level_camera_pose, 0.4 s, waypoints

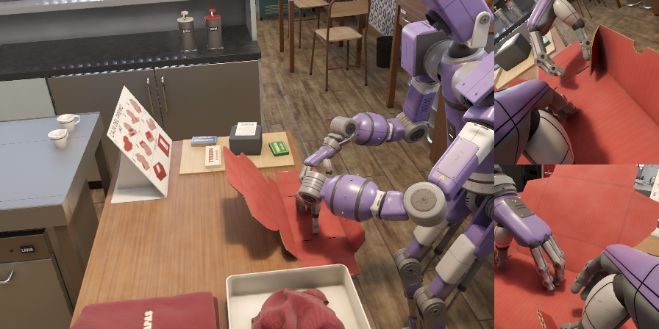R 182 894 1318, -1 88 -47, -97 -12 -21, 40, tips 15 20 125, 21 75 126, 4 75 126, -12 76 122. L 145 928 1195, 2 100 2, 11 2 -99, 96, tips 15 12 123, 21 -105 124, 4 -106 125, -13 -107 122. Base. Camera 1764, -3 52 86, 100 6 0
R545724579499588453403488479040t500500500i500500500m500500500r500500500 L536732549502600502511502401096t500500500i500500500m500500500r500500500 B500500500

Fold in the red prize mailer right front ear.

R543723594504588453403492477042t501499501 L537734548504600499511498401096i499499499m500505502
